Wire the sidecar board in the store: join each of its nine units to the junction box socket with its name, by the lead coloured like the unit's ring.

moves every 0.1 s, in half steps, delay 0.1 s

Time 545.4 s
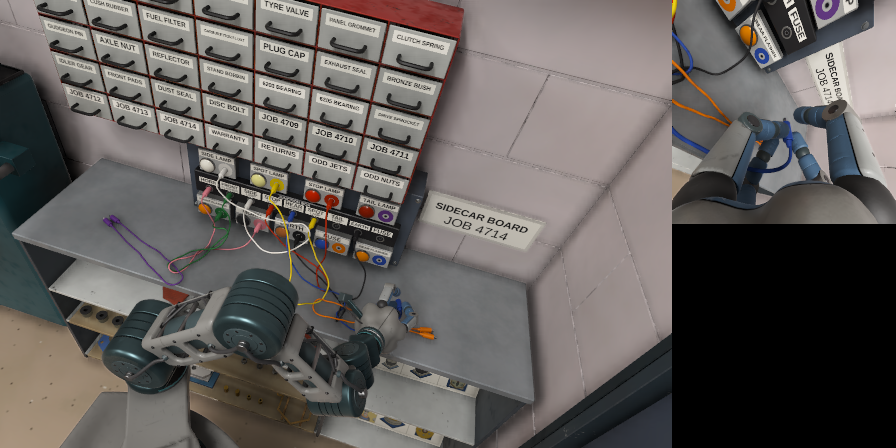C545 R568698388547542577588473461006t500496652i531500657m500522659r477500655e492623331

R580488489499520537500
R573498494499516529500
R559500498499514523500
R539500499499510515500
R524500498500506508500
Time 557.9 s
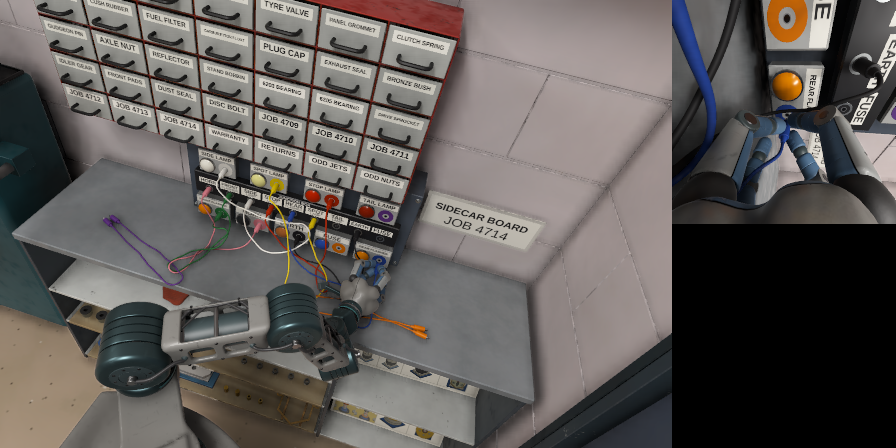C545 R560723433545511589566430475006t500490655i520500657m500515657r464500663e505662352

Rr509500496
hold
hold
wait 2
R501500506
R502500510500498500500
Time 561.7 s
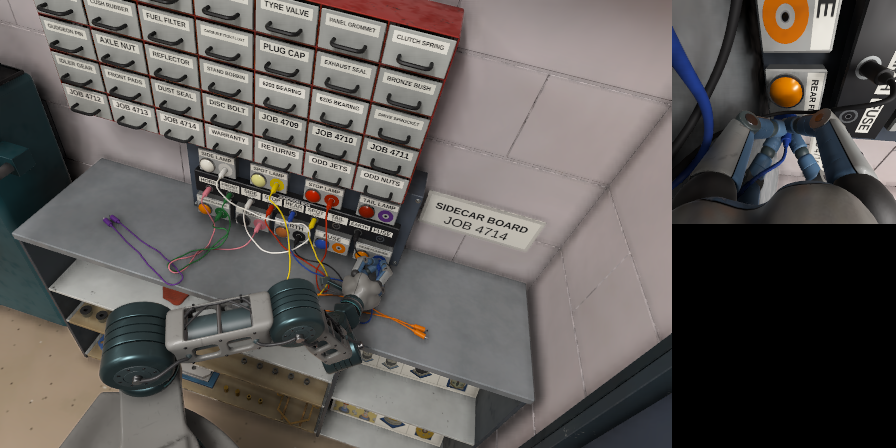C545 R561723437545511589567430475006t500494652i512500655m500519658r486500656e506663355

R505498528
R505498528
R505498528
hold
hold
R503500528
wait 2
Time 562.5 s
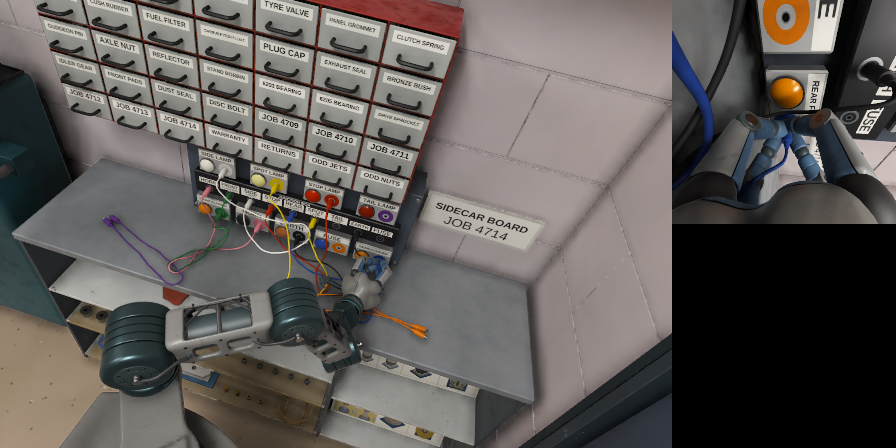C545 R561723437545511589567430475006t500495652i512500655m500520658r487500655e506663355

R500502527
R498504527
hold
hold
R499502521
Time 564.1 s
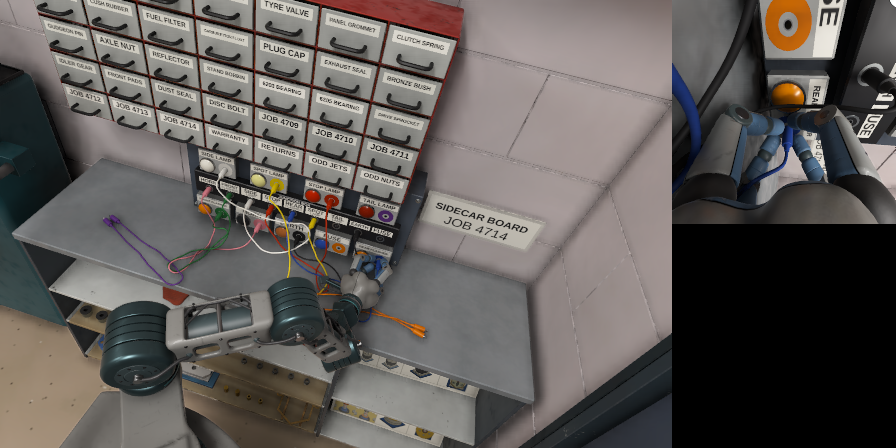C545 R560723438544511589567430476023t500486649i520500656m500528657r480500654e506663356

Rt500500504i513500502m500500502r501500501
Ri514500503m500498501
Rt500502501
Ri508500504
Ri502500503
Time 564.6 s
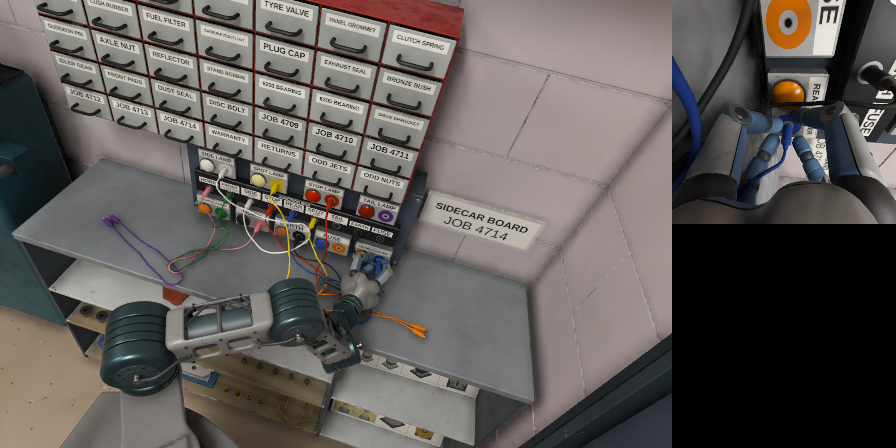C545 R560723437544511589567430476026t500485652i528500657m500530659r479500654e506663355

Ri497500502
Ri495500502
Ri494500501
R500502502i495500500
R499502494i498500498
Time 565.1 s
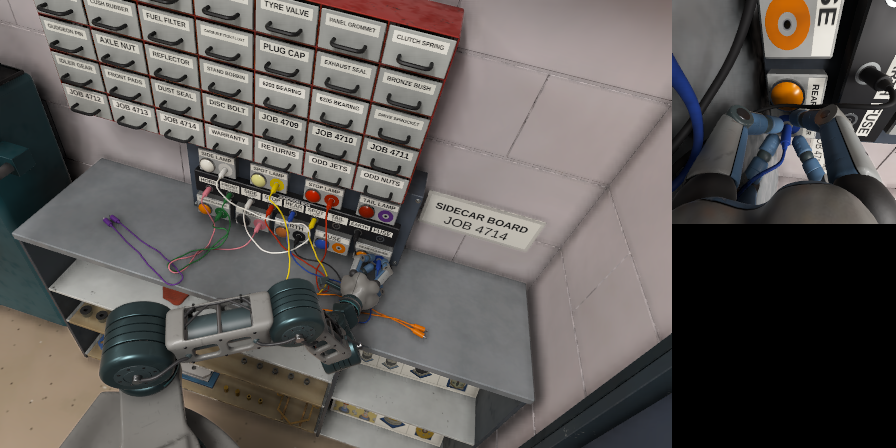C545 R560723437544511589567430476025t500486652i521500659m500530658r479500654e506663355

R499500486498500500500i504500498
R499496480498498500500t500497502i504500499r500500501
R499496480498496500500t500495504r501500502
R499496480496496501500t500494504m500500499r501500502
R502496481496496501500t500495503r501500502
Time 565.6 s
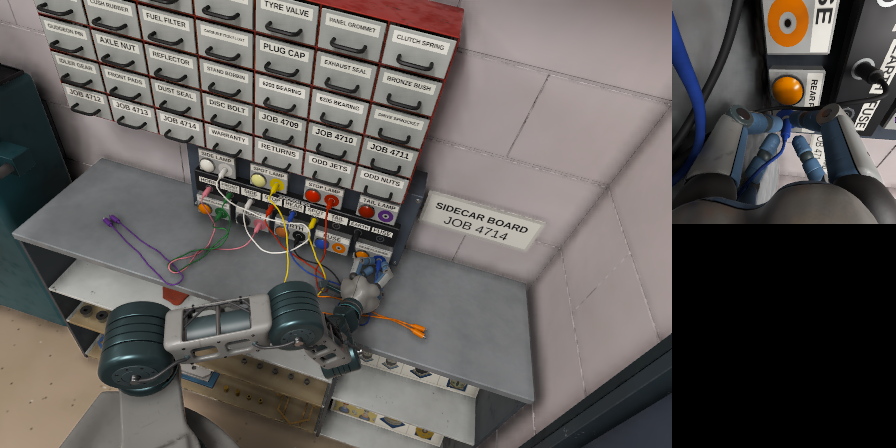C545 R560723434542513590567430478028t500483654i523500657m500530658r479500655e506662352

R502496483496496499500t500497502m500501499
R501498489
hold
hold
hold
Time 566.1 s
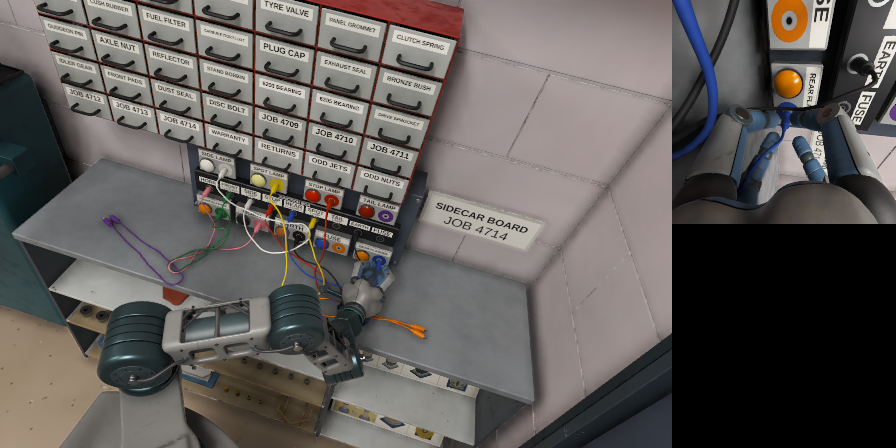C545 R560722431540515590568429482033t500478657i524500657m500531657r480500657e506660350

R501498498500500502500
R501498496
R501500496
hold
hold
hold
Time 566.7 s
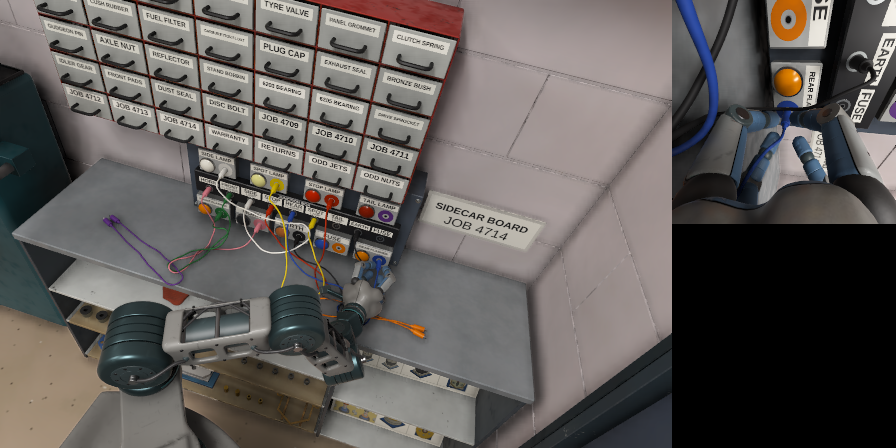C545 R560722430540515590568430481033t500478657i524500657m500531657r480500657e506660349

Rt500510500i496500500m500491500
Rm500492501
Ri497500500m500492501
Rm500492501
Rm500492500
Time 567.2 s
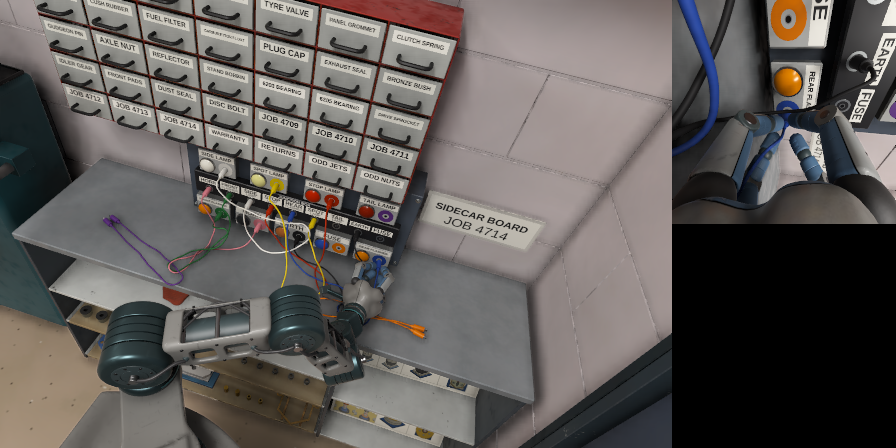C545 R560722430540515590568429481017t500487657i520500657m500524658r480500657e506660349

Rm500491499
Rm500492499
hold
hold
hold
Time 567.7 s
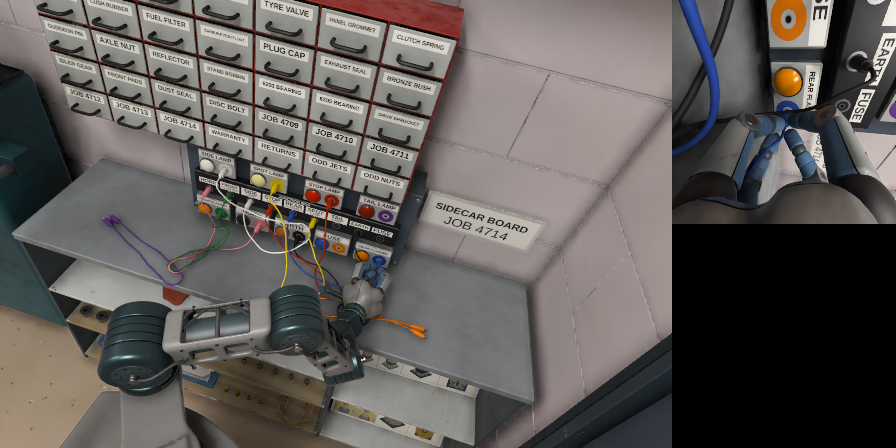C545 R560722430540515590568429481005t500488657i520500657m500513658r480500657e506660349

hold
Rt500504499m500495498
hold
hold
Rm500497499
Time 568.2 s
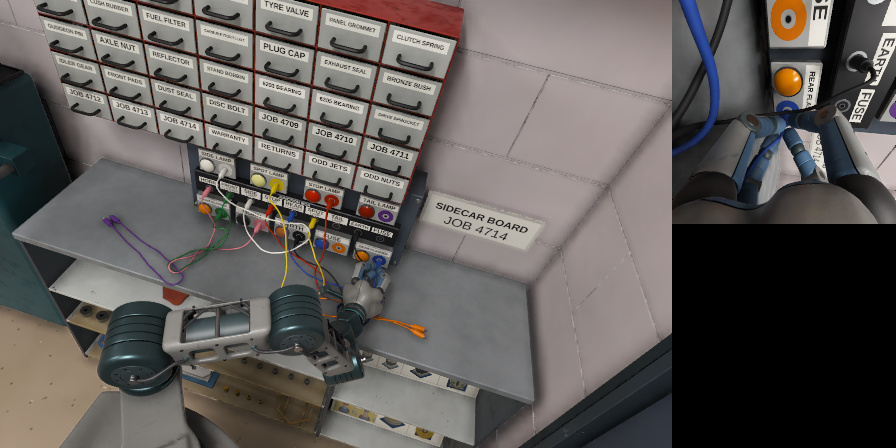C545 R560722430540515590568429481001t500490657i520500657m500510657r480500657e506660349

hold
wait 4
R501500504
R502500508
R502500510
R501500512t500503499m500495497
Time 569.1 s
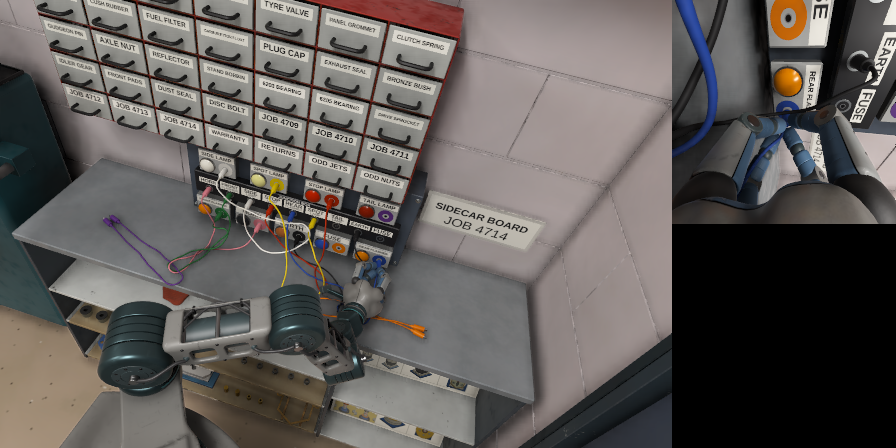C545 R560722430540515590568429481000t500491657i520500657m500510657r480500657e506660349

R501500512t500504499m500493496
Rt500505499m500491495e495504505
Rm500489494
R499500511500498500500m500486492
hold
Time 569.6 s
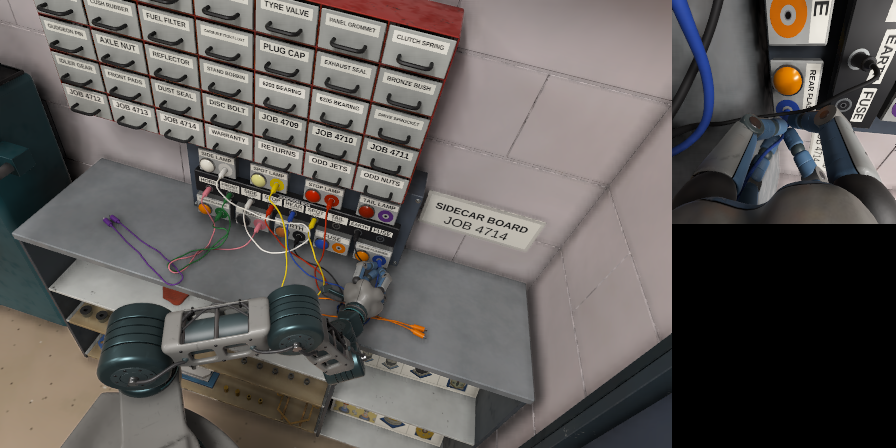C545 R561722430541515590568429481000t500493657i520500657m500511657r480500657e506660350

hold
R500500516
R501498522
R500498525
R498500527t500498500m500494498
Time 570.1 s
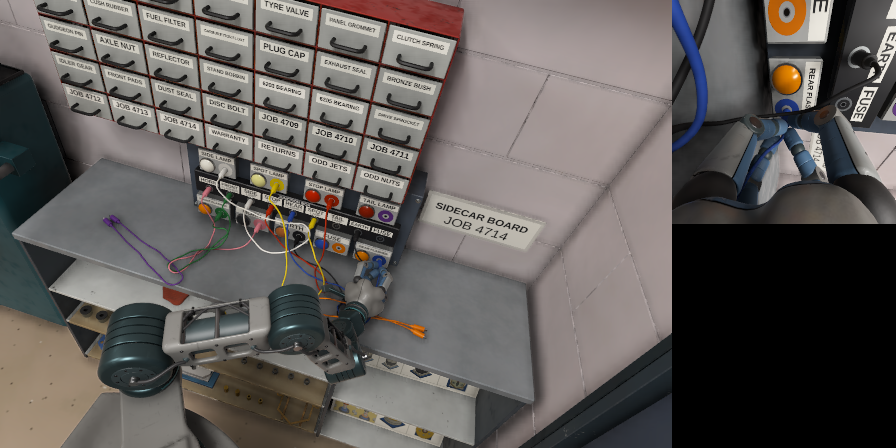C545 R562722431541515590568429481000t500493657i520500657m500511657r480500657e506660350

Rt500497500m500491497
R498502525t500496500m500488496
Rm500487495
Rt500499502m500486493
Rt500502502m500487492
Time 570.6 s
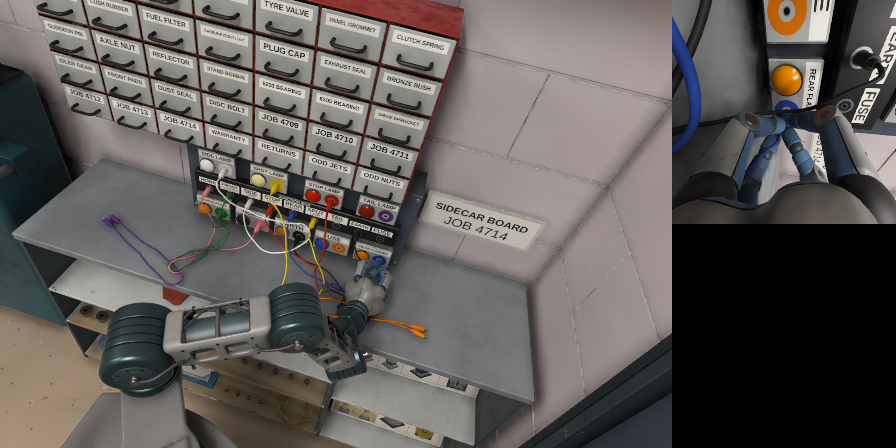C545 R562722432541516590568429481000t500489656i520500657m500507657r480500657e506660351

R497498523
R499498529
R502498534t500504498m500500498
R503498536t500505498
R503496538t500505498m500498497
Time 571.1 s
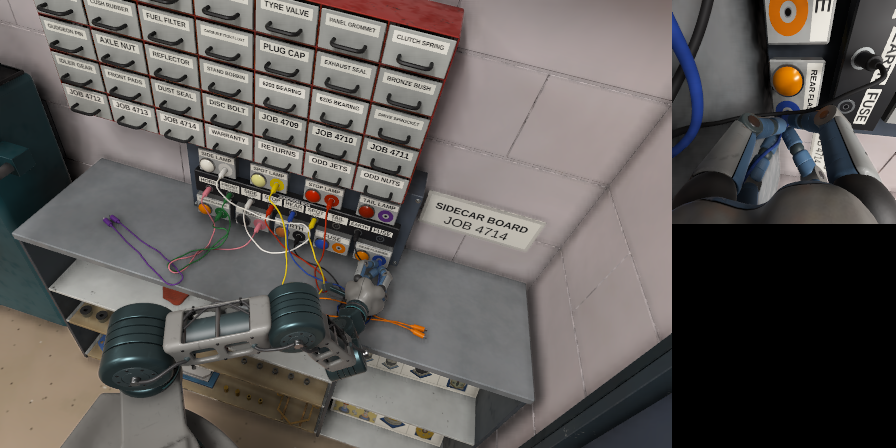C545 R562722432541516590569430482000t500492656i520500657m500510657r480500657e506660351

Rm500493496
Rt500501502m500488495
Rt500498503m500489497
hold
R505496538
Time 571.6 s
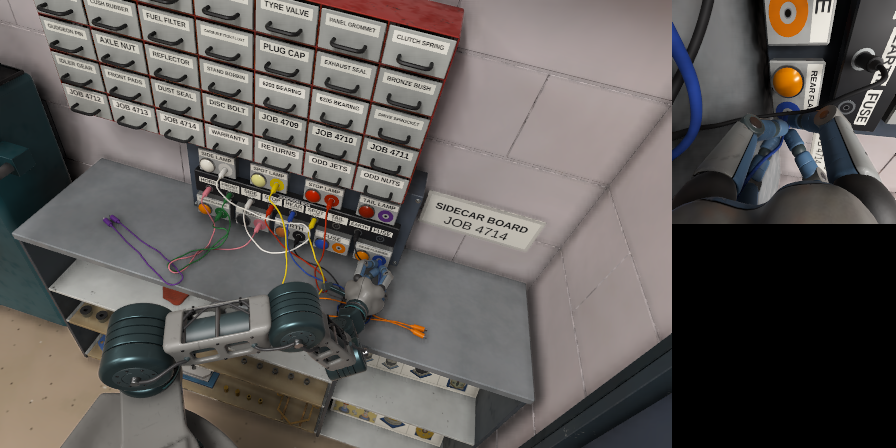C545 R562722432541516590569430482000t500494656i520500657m500512658r480500657e506660351

R504496542
hold
hold
R503496536
R501496531
R497498523
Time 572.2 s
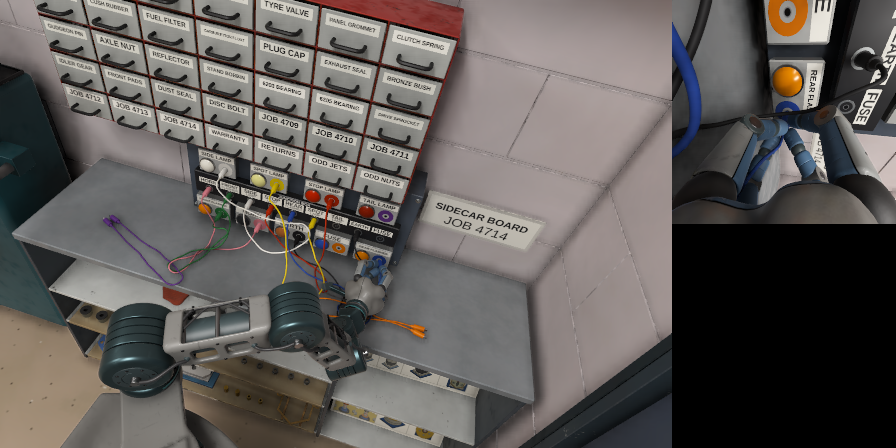C545 R562722432541516590569430481000t500494656i520500657m500512658r480500657e506660351

R496498517
R495498512
R493498506t500497500m500492496
R494498501t500496500m500489494
R495500497m500487492
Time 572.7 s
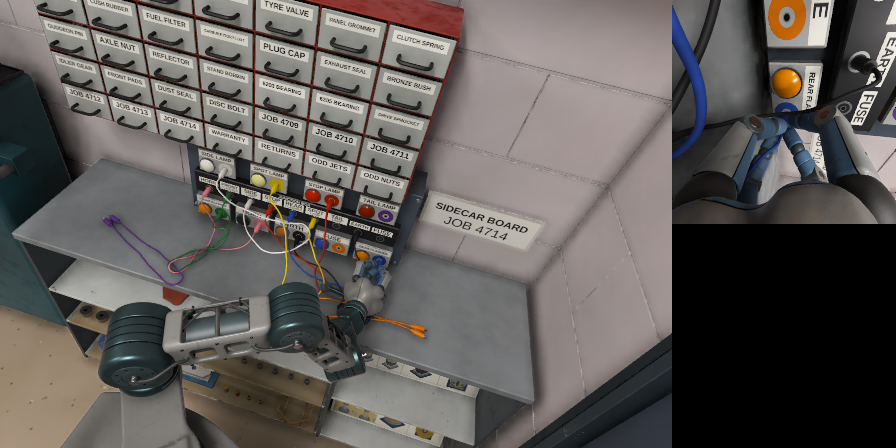C545 R560722432540515590568429482000t500491657i520500657m500509657r480500657e506659350

R499500496t500499499m500487492
R501502496t500502499m500491494
Rm500498499
Rt500504500m500503502
Rt500492500i502500500m500511504
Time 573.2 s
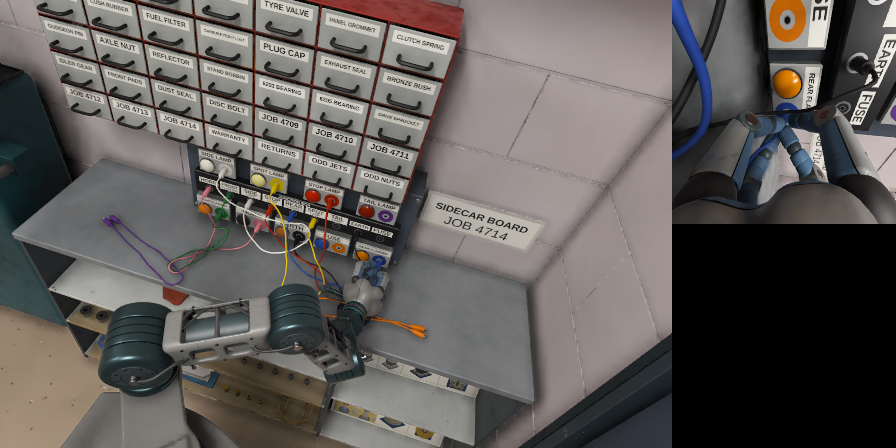C545 R560722431540515590568429482000t500488658i520500657m500503653r479500657e506660350

Rm500509502
Rm500509502
R499498502m500510502
Rm500509502
hold
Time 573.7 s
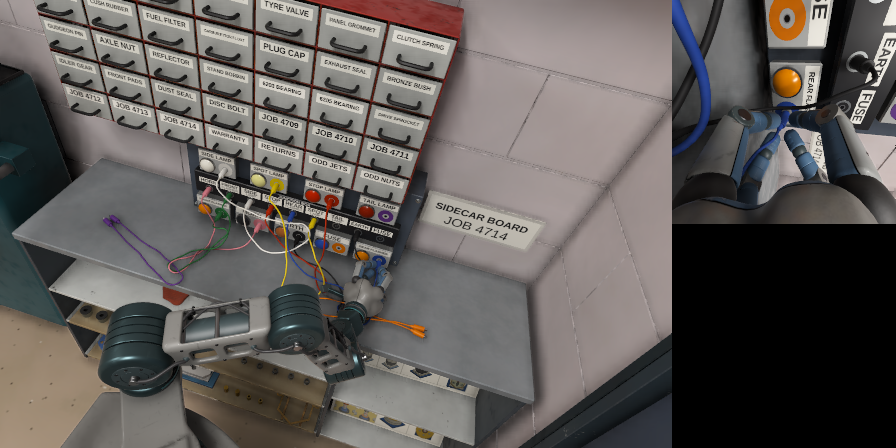C545 R560722431540515590568429482015t500481657i522500657m500515657r479500657e506660350

hold
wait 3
R500502498
R499504496
hold
hold
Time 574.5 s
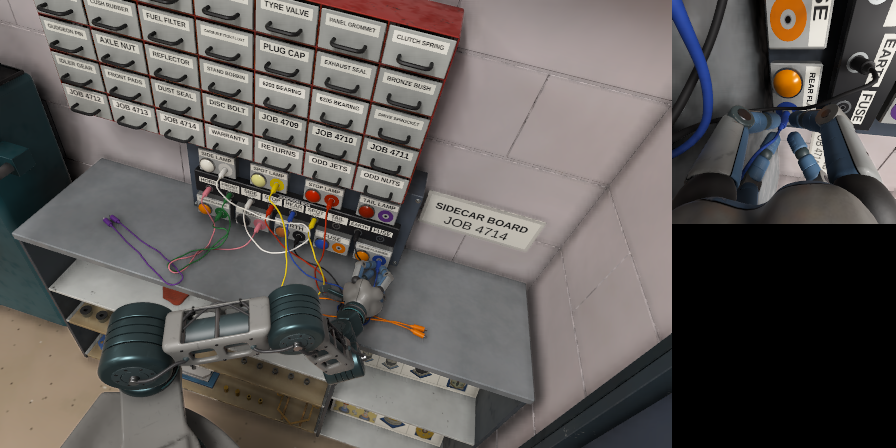C545 R560722430540515590568429482020t500480657i522500657m500520657r479500657e506660349

hold
Rt500510500i492500500m500492500r508500500
hold
Ri492500500m500491499r508500500
Ri492500500m500492498r509500498
Rt500504500r507500498
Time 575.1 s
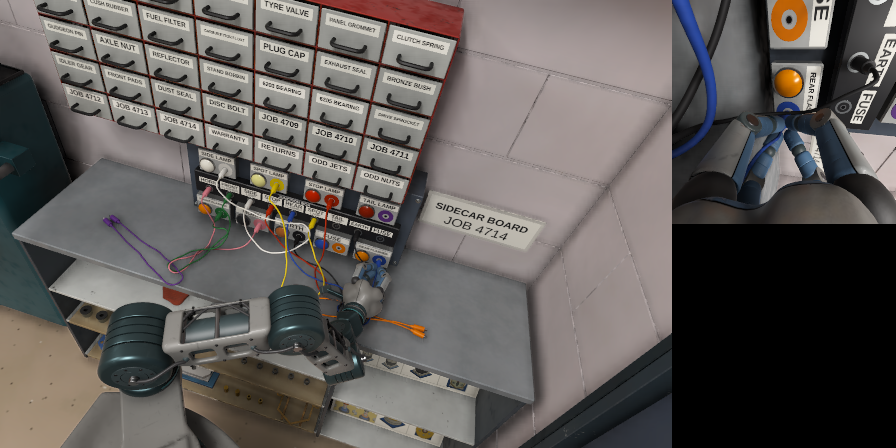C545 R560722430540515590568429482004t500489658i515500657m500512657r486500658e506660349

Rt500505499
Rt500507498m500497499
Rt500507497
Rt500508496
Rt500508495
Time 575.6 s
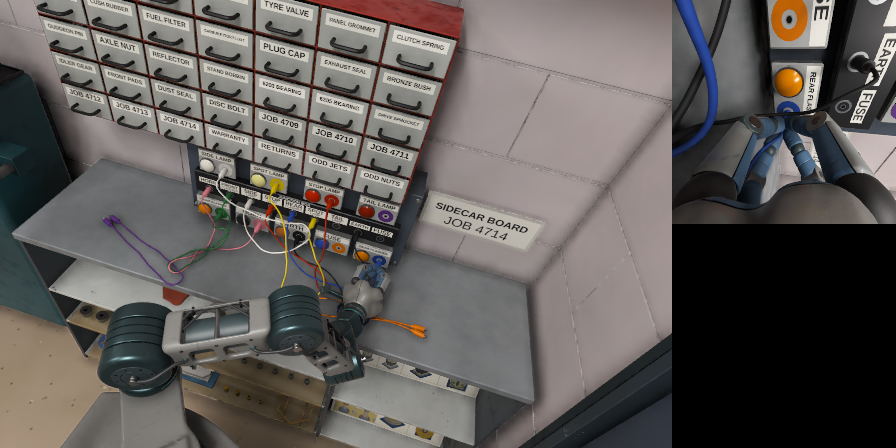C545 R560722430540515590568429482001t500490659i513500659m500510657r487500659e506660349

Rt500508493
Rt500508493
Rt500508493r509500496
R499500504t500503498m500496498r513500494
R498498507t500501500m500494497r514500494
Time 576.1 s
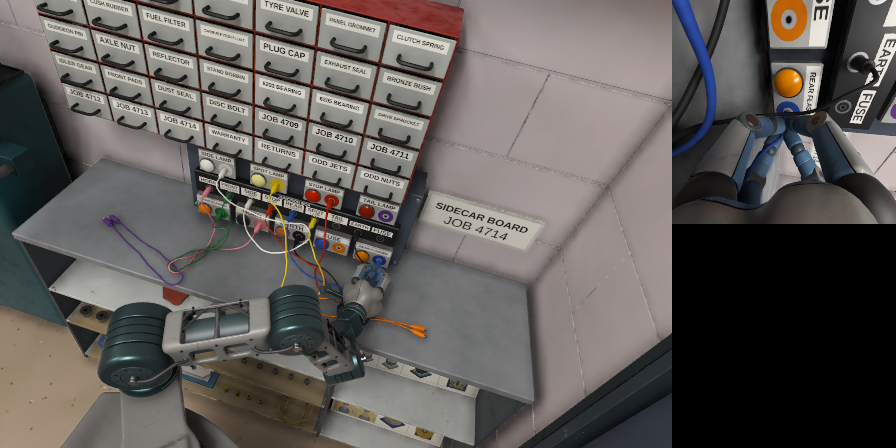C545 R560722430540515590568429482001t500491656i513500659m500510657r488500658e506660349

R498498509t500500501m500491496r514500494
R499498511t500501502m500489495r515500493
R499498513m500487493r516500491
Rt500503502m500485492r518500490
hold
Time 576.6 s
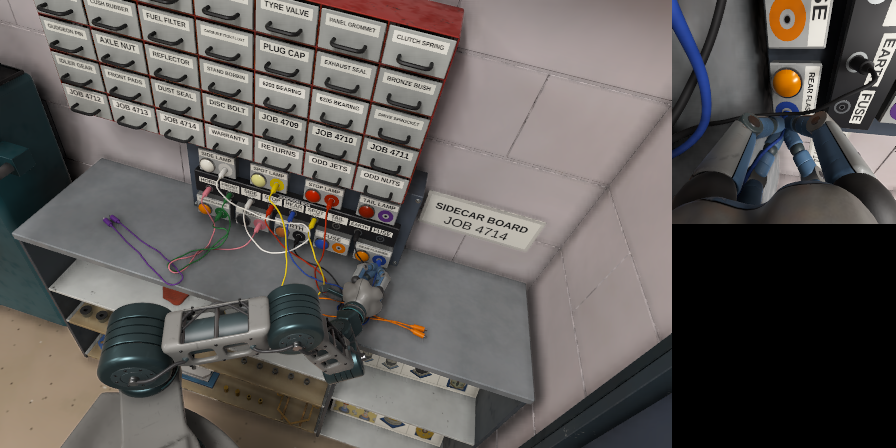C545 R560722431540515590568430481001t500489659i513500659m500510657r489500658e506659350

hold
R499500515
R500500516
R500500518
R499500521t500499496m500496498r507500496
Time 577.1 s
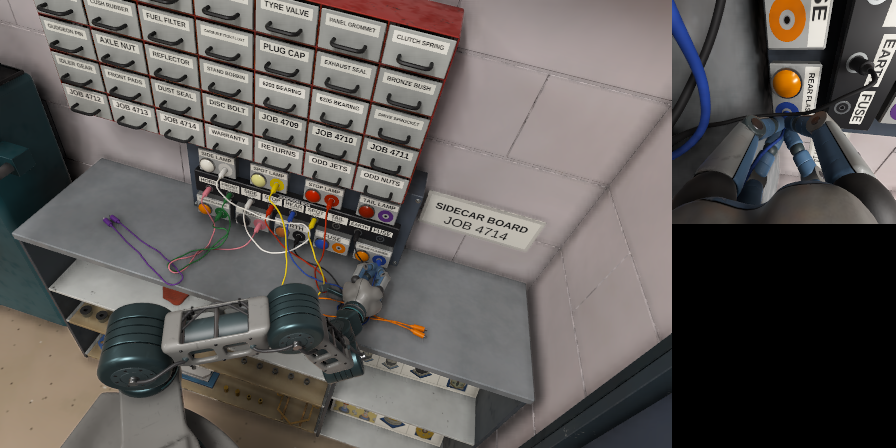C545 R560722431541515590568430481001t500489661i513500659m500510657r489500658e506659350

Rt500493498m500494496r510500494
Rt500491498m500491495r513500492
Rt500497496m500490495r516500491
Rt500504498i494500498m500490496r516500491
Rt500507500i492500497m500490496r515500492
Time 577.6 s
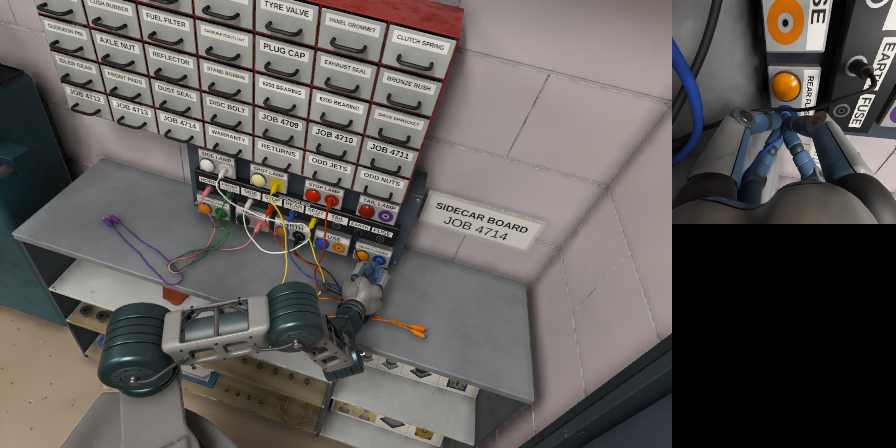C545 R560721432540515590568430481004t500484656i512500658m500508656r491500656e506659351

R501502514
R504502517t500506501i496500499m500501500r503500499
R507500521t500510500i494500497r504500499
R508500525500500498500t500513498i492500496m500500499r506500498
R508500523t500514495i490500495m500497498r510500496
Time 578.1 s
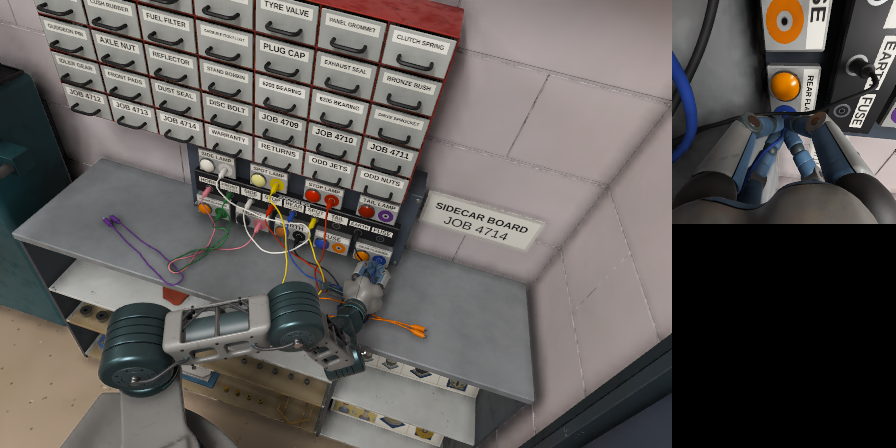C545 R560722433540515590568429482002t500489660i512500658m500511657r489500658e506660351

Rt500514492i488500494m500493497r513500494
Rt500513490i487500493m500490496r516500491
hold
hold
R503498514t500501498i498500500m500495498r506500496
R502502508t500502498m500493497r509500494
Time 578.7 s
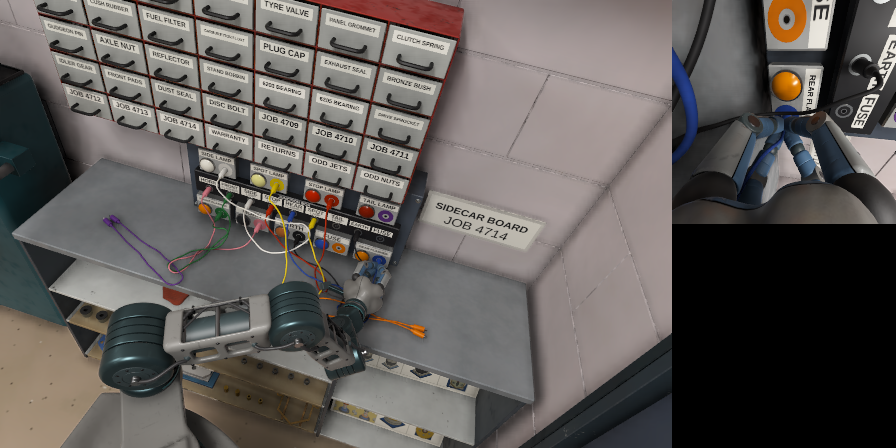C545 R560722433540515590568429482001t500490658i510500657m500510657r489500658e506660351

R500502502t500503498m500490496r511500493
R499502496t500506497m500488494r514500492
R499502496t500508497i498500499m500486493r517500490
Rt500510496i498500499m500485491
hold
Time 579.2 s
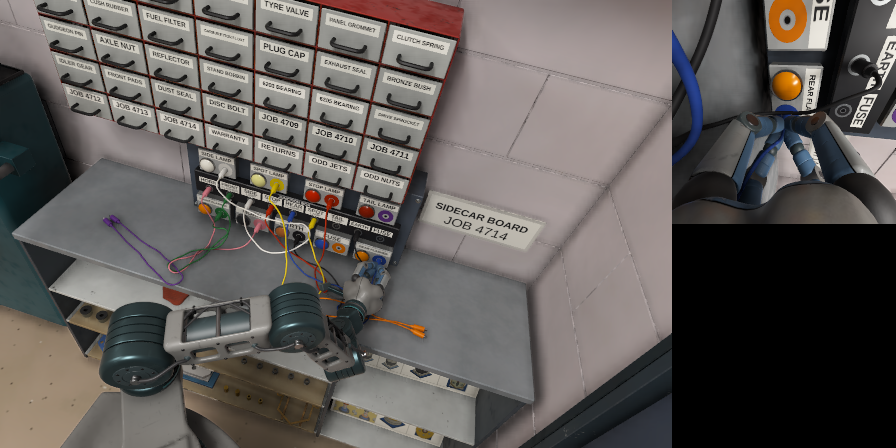C545 R560722432540515590568429481002t500489658i512500659m500510658r490500657e506660351

Rt500502499m500497498r504500498
Rt500503499m500495497r507500497
Rt500505497m500493495r509500496
Rt500489498i508500500m500508500r492500500
hold
Rt500489498i508500500m500508500
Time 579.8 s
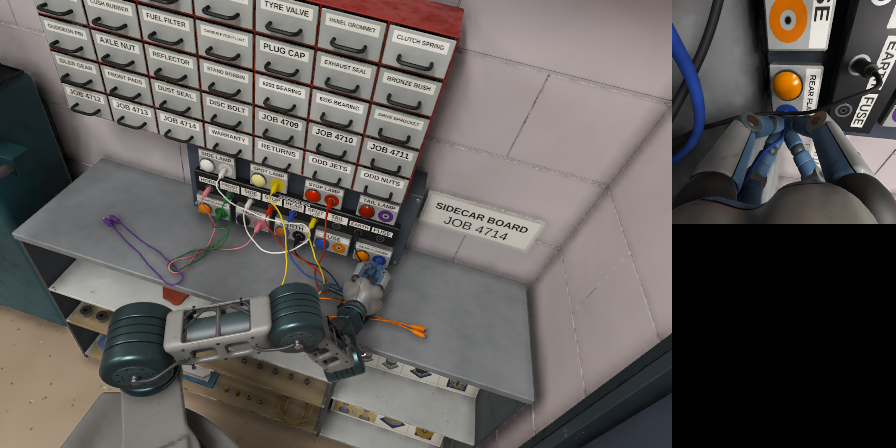C545 R560722432540515590568429481004t500488658i513500658m500511657r489500658e506660351

Rt500487500i508500500m500508499r492500500
Rt500493501i504500500m500509500
Rt500497502i502500499
Rm500505501
Ri499500499
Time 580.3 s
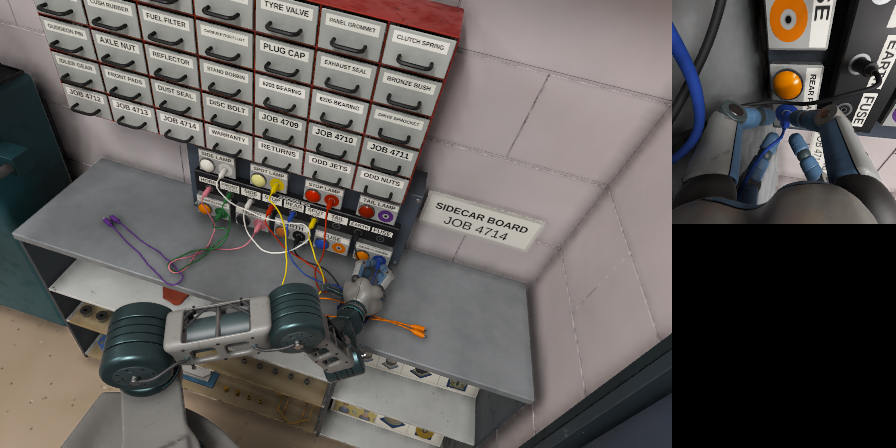C545 R560722432540515590568429481033t500472657i523500658m500524657r478500657e506660351

Rt500501500
Rm500501500
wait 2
R494496483
R489492464
R482484436
R477480415
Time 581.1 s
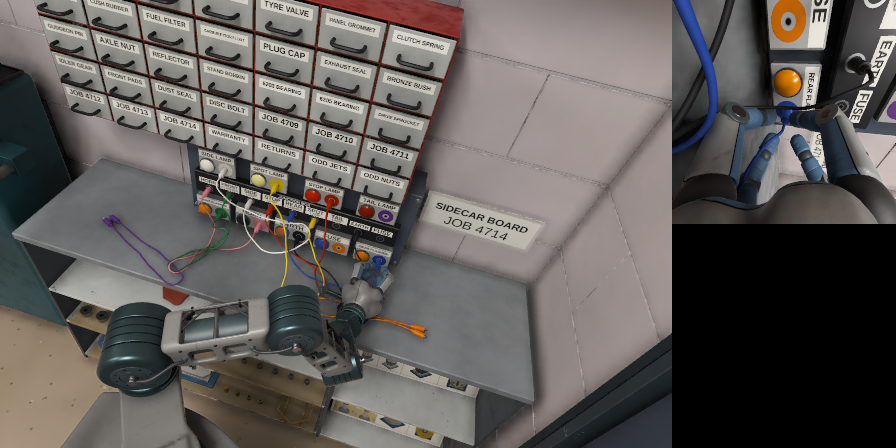C545 R559721428540515590568429481034t500473658i522500657m500526657r478500657e506659348

R475476399500500502500e473476424
R477474399499502506500
R491480422494510526500
R513488452489520548500
R525492477486526561500
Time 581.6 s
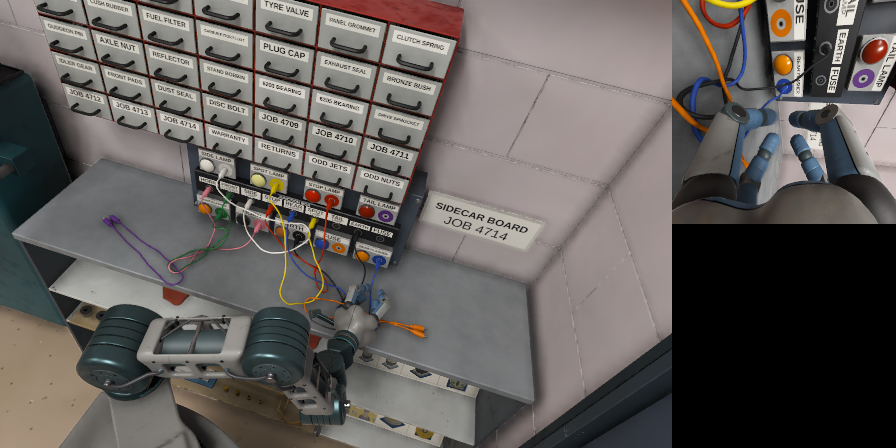C545 R555716404543523587576438479034t500473658i522500657m500526657r478500657e498644332

R532494488485528565500
R535496493485530565500
R538496495483532566500
R540496494483534566500
R540494494483538564500e501474537
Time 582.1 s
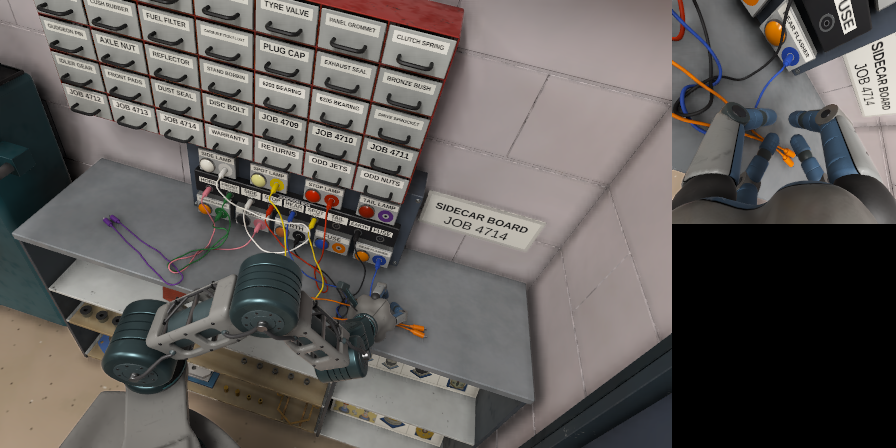C545 R562716400541556572591481464034t500473658i522500657m500526657r478500657e494627340

R540496494482544560500e509488537
R538496497480548554500e515494535
R539498499477552547500e520502540
R537498499475556541500
R535500500472558538500
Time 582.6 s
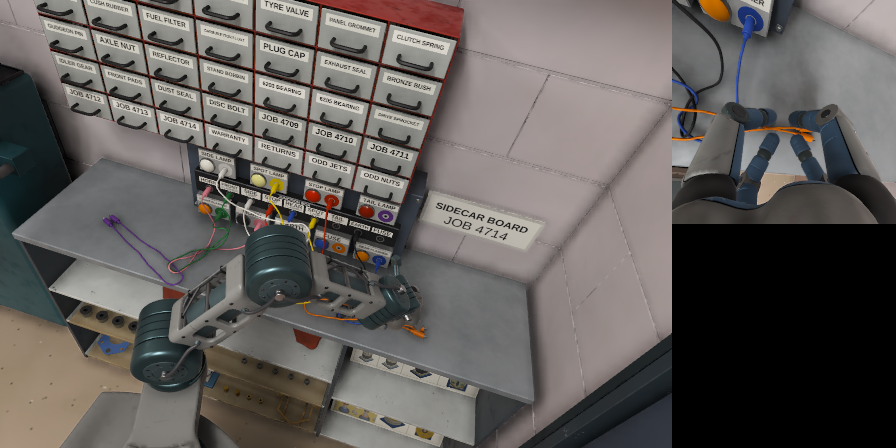C545 R573716398527585545569515430034t500473658i522500657m500526657r477500657e498623350

R537502499472558536500
R537502499471556534500
R533502498475552531500
R526502498480542526500
R520502499484532520500
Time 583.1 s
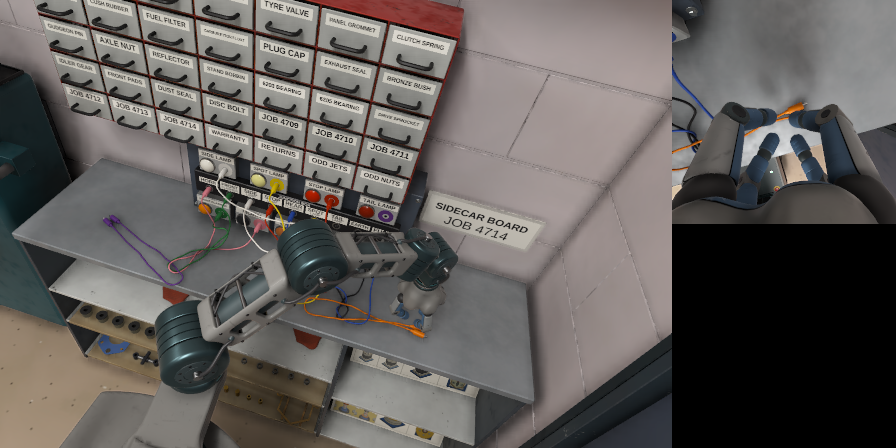C545 R582716397511599511520508402034t500473658i522500657m500526657r477500657e512631361

R515502501489522515500
R510502500492514510500
hold
hold
hold
